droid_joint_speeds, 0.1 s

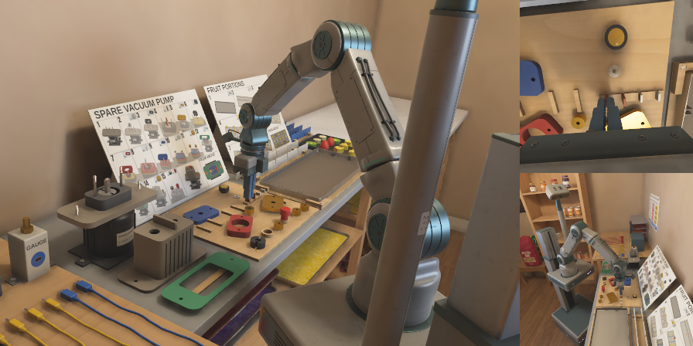R joints -1 38 6 96 -5 46 -26, 600 44 38, 0 0 -100, 56 -83 0, 3. Torso joints 448. Base. Camera -482 594 563, 82 -44 -35, -44 -89 9

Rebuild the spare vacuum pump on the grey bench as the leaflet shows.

[-0.01, -0.16, 0.02, -0.01, 0.02, 0.17, 0.01, 1.00, 0.000, 0.000, 0.000, 0.00]
